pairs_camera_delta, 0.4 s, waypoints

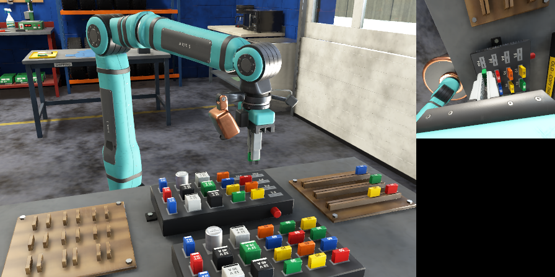R 112 37 922, 0 93 36, 30 34 -89, 8. Camera 460, 0 -93 -36

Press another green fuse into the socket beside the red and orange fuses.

position x=-32 y=+31 z=+6 rotation rx=+0.0 ry=-0.3 rz=+0.4 grip=-8
